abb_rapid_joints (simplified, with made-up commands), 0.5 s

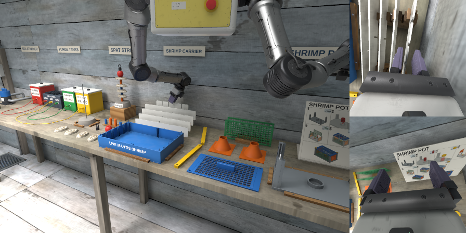R joints -41 6 70 123 71 -62 145, 132 -595 408, 76 -22 -61, -28 -96 -1, 94. L joints 27 17 -54 75 6 -95 -61, 485 195 181, 13 48 -87, 96 -26 0, 24. Torso joints 672. Base. Camera -882 -106 532, 93 19 -32, 20 -98 0
T_ROB_R: MoveAbsJ [-40.9,6.1,69.6,123.3,70.7,-62.3,144.8], v10, fine, tool0;
T_ROB_R: g_MoveTo 94.0;
T_ROB_L: MoveAbsJ [26.8,16.6,-54.1,75.0,5.5,-94.9,-61.0], v10, fine, tool0;
T_ROB_L: g_MoveTo 24.0;
Set_torso [671.9];
Set_base [0.0,0.0,0.0];

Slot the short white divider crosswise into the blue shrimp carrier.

T_ROB_L: MoveAbsJ [26.7,15.7,-54.6,69.8,5.0,-90.2,-61.0], v60, fine, tool0;
T_ROB_L: g_MoveTo 0.0;
